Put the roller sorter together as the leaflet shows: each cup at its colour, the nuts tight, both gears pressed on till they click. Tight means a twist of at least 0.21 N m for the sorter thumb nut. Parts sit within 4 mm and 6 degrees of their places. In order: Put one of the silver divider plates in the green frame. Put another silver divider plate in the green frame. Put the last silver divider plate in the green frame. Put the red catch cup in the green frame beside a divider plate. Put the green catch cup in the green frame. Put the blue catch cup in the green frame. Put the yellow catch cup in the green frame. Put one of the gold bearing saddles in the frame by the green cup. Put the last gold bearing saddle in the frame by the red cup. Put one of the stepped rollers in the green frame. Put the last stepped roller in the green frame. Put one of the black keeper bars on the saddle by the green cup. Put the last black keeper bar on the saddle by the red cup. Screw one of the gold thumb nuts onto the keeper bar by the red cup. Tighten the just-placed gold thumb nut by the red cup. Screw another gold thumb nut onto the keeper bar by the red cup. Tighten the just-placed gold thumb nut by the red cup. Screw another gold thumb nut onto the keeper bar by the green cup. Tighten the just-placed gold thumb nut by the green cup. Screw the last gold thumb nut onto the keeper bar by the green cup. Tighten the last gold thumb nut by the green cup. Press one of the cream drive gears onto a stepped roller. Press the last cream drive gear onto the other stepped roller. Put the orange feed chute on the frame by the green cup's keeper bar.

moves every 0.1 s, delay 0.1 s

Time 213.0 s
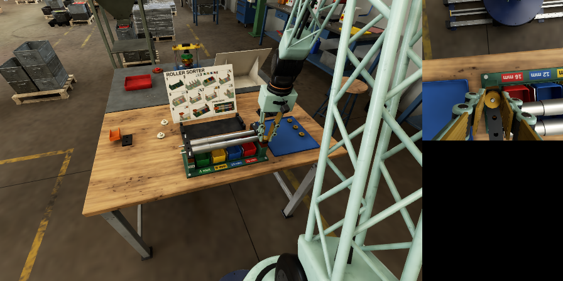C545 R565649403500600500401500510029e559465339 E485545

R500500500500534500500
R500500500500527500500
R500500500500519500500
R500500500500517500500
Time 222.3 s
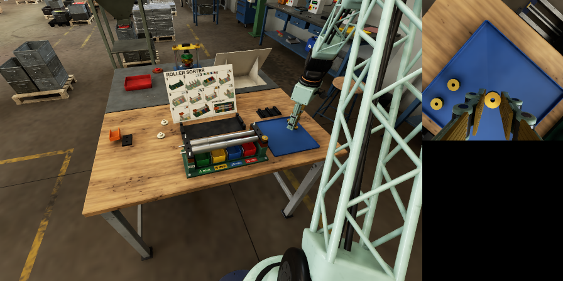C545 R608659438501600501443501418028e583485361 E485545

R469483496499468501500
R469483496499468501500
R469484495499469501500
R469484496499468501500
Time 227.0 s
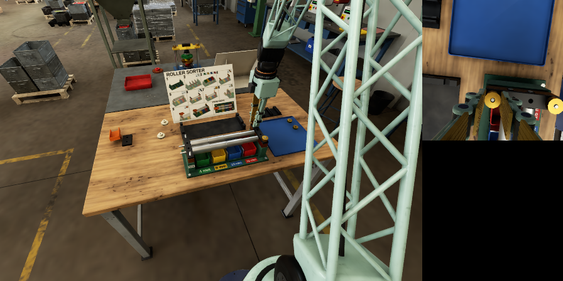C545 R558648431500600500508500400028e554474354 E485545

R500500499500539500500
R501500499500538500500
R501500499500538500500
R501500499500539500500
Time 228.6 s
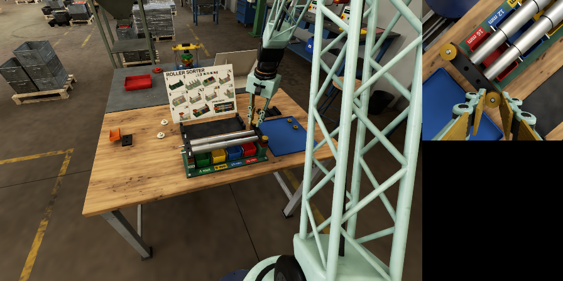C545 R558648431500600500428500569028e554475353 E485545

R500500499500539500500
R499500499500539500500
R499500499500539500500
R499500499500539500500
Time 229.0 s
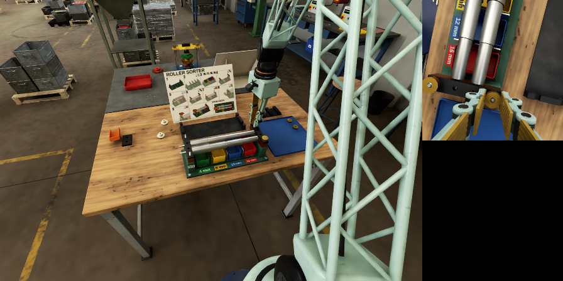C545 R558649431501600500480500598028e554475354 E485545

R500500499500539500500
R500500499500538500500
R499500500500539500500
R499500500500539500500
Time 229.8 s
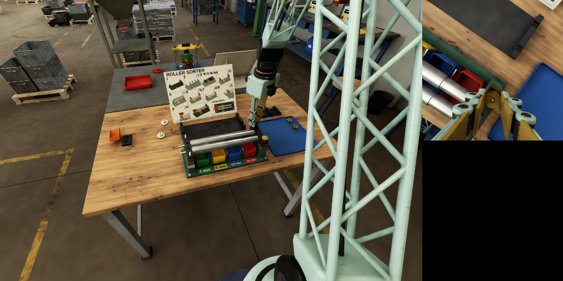C545 R558649431500600499585500553028e554475354 E485545

R500500500500529500500
R500500500500517500500
R500499500500499500500
R499500500500482500500
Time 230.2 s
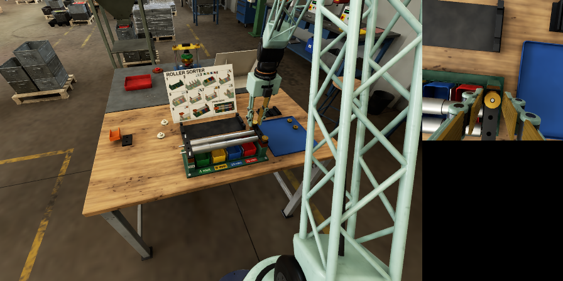C545 R558649431500600499598500521039e554475354 E485545

R499500500500470500500
R500500500500463500500
R501500500500460500500
R500500500500460500500
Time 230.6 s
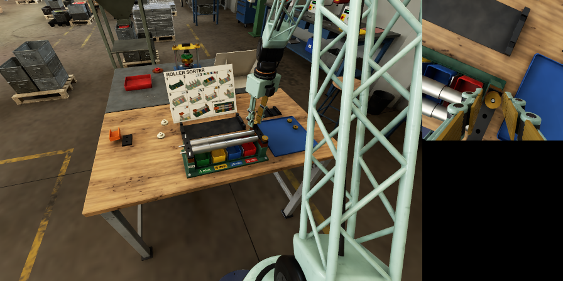C545 R558648431500600499577500564039e554475354 E485545

R500500500500461500500
R500500500500460500500
R500500500500460500500
R500500500500460500500
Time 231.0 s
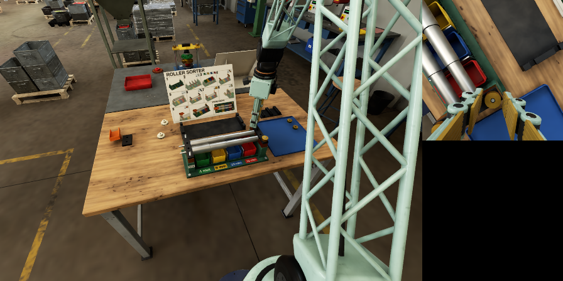C545 R558649431501600500526500597039e554475354 E485545

R500500500500460500500
R500500500500461500500
R500500500500461500500
R500500500500460500500
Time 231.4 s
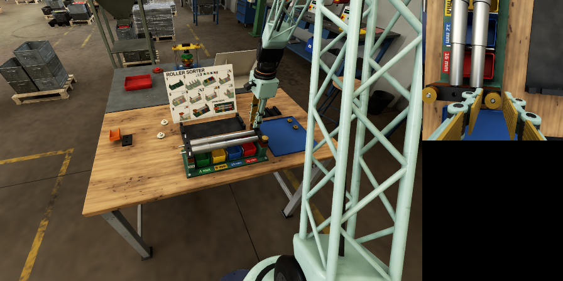C545 R558649431501600500465500594039e554474353 E485545

R500500500500460500500
R500500500500461500500
R500499500500461500500
R500500501500461500500
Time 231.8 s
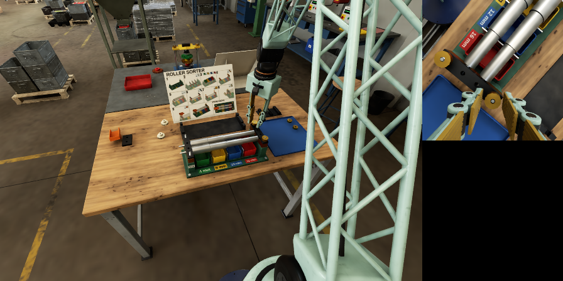C545 R558649431500600501417500556039e554474353 E485545

R500500500500461500500
R500500500500460500500
R500500500500460500500
R500500500500461500500
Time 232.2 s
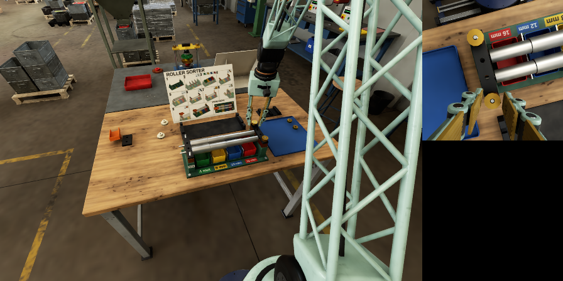C545 R558648431500600501400500498039e554474353 E485545

R500500500500461500500
R500500500500460500500
R500500500500460499500
R500500500500461499500
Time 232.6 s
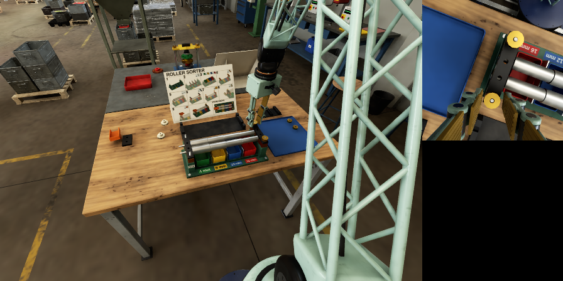C545 R558649431500600500420500440039e554474353 E485545

R500500500500461500500
R501500500500461500500
R500500500500460500500
R500500500500460500500
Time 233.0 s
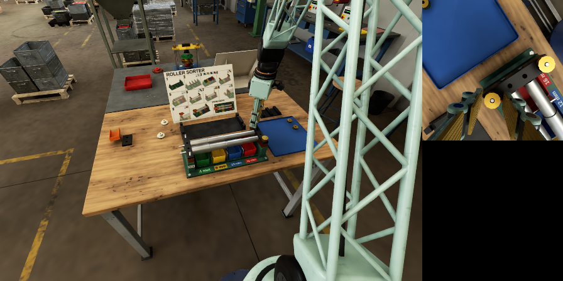C545 R558649431500600500469500405039e554474353 E485545

R500500500500460500500
R500500500500461500500
R500500500500461500500
R500500500500461500500
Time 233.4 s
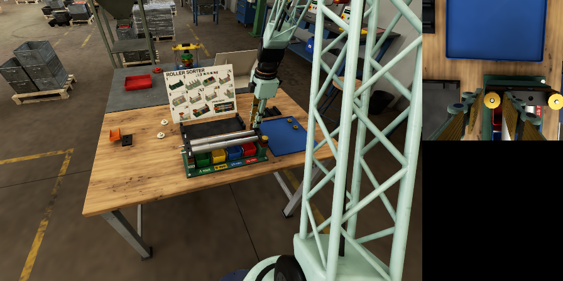C545 R558648431500600500523500403039e555474353 E485545

R500500500500461500500
R500500500500460500500
R500500500500460500500
R500500500500462500481
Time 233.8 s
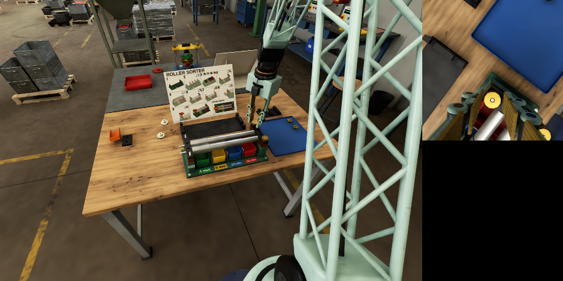C545 R558649431500600500575500434039e555475354 E485545

R500500500500471500500
R500500500500482500500
R500500500500491500500
hold
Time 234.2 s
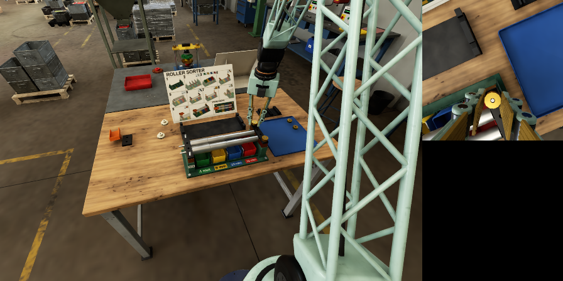C545 R558649431500600500597500475028e555475354 E485545

hold
hold
hold
R500500500500510500500
R500500500500522500500
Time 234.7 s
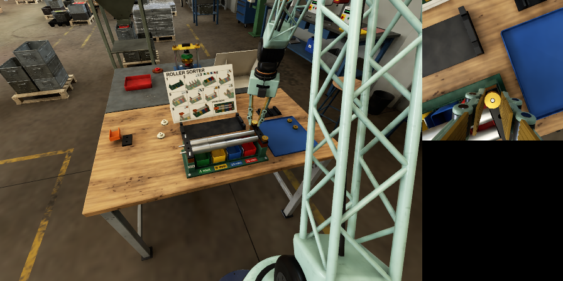C545 R558649431500600500597500475028e555475354 E485545

R500500500500531500500
R500500500500537500500
R500500500500539500500
R500500500500539500500
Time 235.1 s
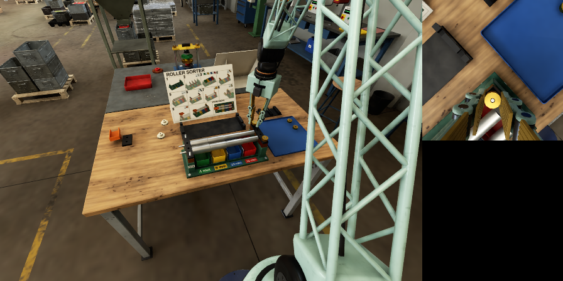C545 R558649431500600500577500436028e555475354 E485545

R500500500500540500500
R500500500500540500500
R500500500500539500500
R500500499500539500500
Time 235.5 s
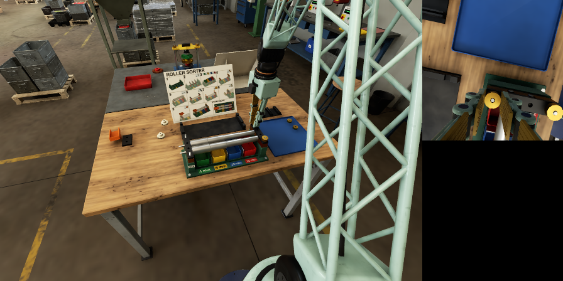C545 R558649431500600500518500402028e554475354 E485545

R500500499500540500500
R500500499500540500500
R500500499500540500500
R500500499500540500500
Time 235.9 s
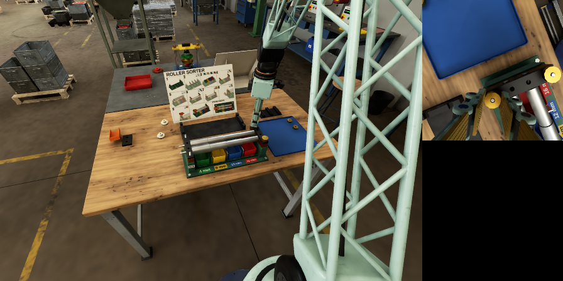C545 R558649431500600500465500406028e554474353 E485545

R500500499500540500500
R500500499500540500500
R500500499500540500500
R500500499500540500500
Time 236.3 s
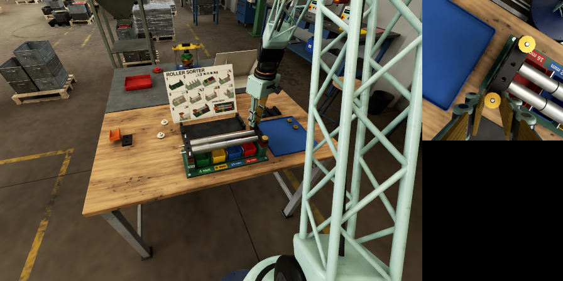C545 R558649431500600500417500444028e554475353 E485545

R500500499500539500500
R500500499500539500500
R500500499500540500500
R500500499500540500500
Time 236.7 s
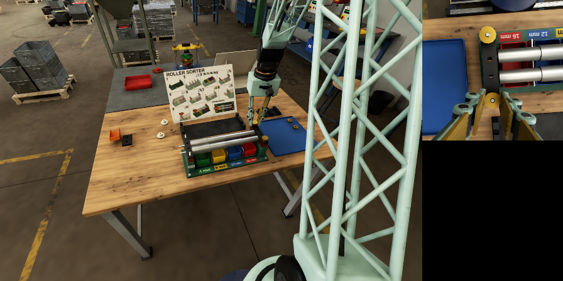C545 R558649431500600500401500511028e554475354 E485545

R500500499500539500500
R500500499500540500500
R500500499500540500500
R500500499500539500500
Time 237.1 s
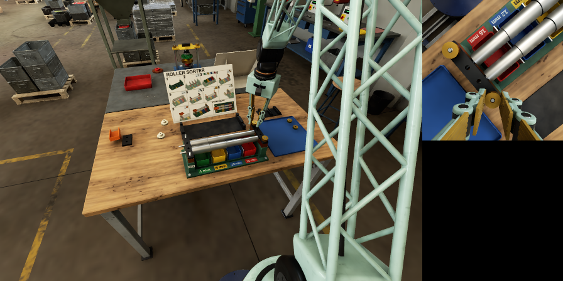C545 R558649431501600500426500567028e554475354 E485545

R500500499500539500500
R500500499500540500500
R500500499500540500500
R500500499500540500500
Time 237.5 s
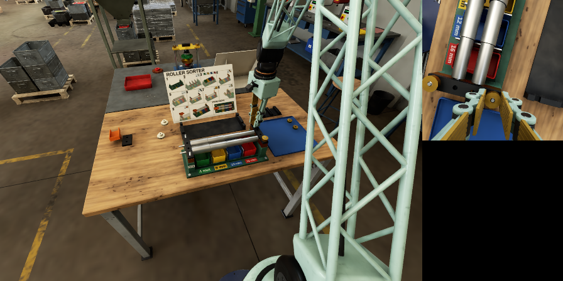C545 R558649431501600500478500597028e554475354 E485545

R500500499500540500500
R500500499500539500500
R500500499500540500500
R500500499500540500500
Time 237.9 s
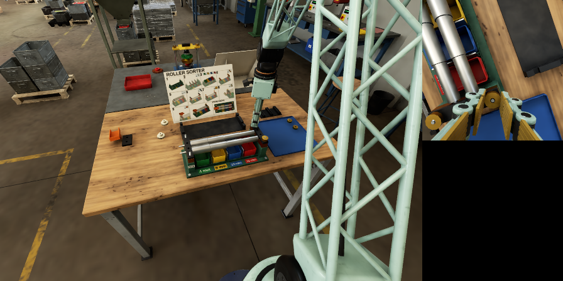C545 R558649431500600499538500592028e554475354 E485545

R500500499500540500500
R500500499500540500500
R500500499500539500500
R500500500500538500511
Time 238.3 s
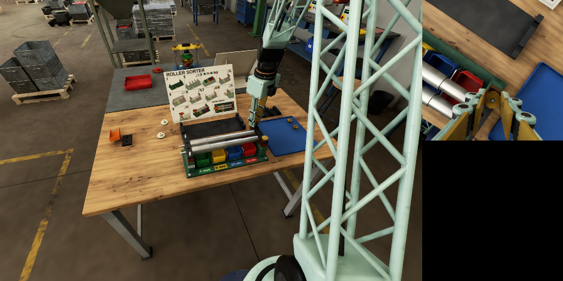C545 R558649431500600499585500553028e555475354 E485545

R500500500500530500500
R500500500500517500500
R500499499500499500500
R500500500500482499500
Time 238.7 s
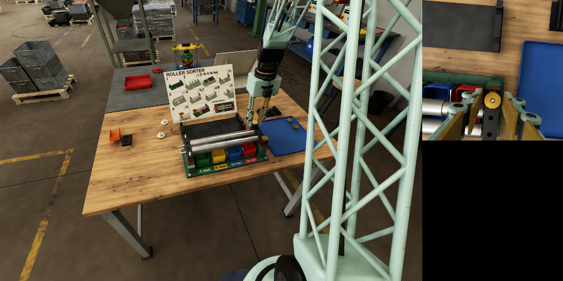C545 R558649431500600499598501519039e555475354 E485545

R500500500500470500500
R499500500500463500500
R500500500500460500500
R500500500500460500500
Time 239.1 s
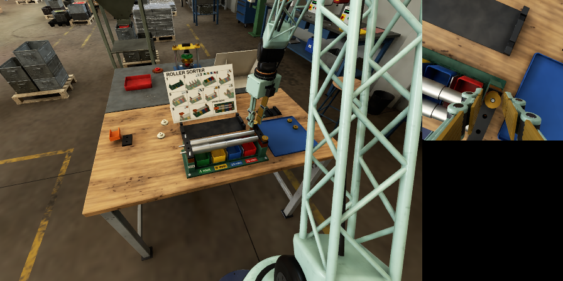C545 R558649431500600499583500556039e554475354 E485545

R501500500500460500500
R500500500500460500500
R500500500500461500500
R500500500500461500500
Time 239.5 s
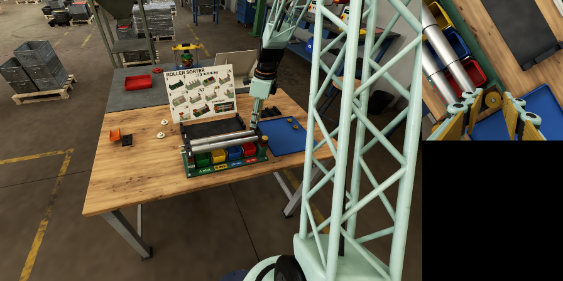C545 R558649431500600500534500594039e554475354 E485545

R500499500500460500500
R500500501500460500500
R500500500500461500500
R500500500500461500500
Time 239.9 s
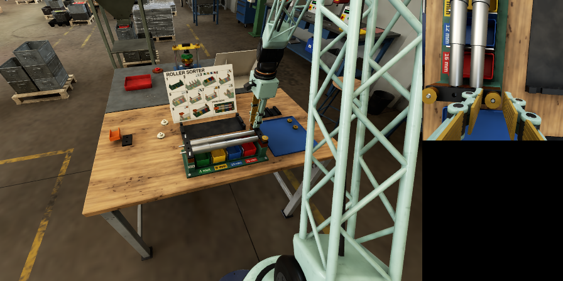C545 R558649431500600500466500594039e554475354 E485545

R500500500500460500500
R500500500500460500500
R500500500500461500500
R500500500500461500500
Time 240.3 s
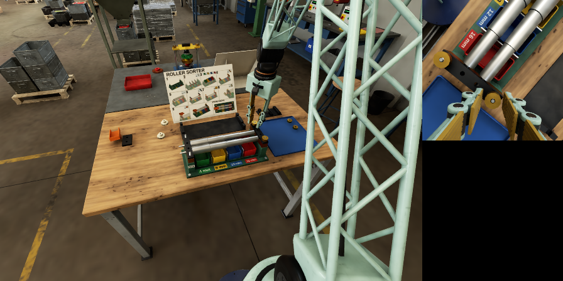C545 R558649431500600500418500557039e554475354 E485545

R500500500500460500500
R500500500500460500500
R500500500500461500500
R500500501500461500500
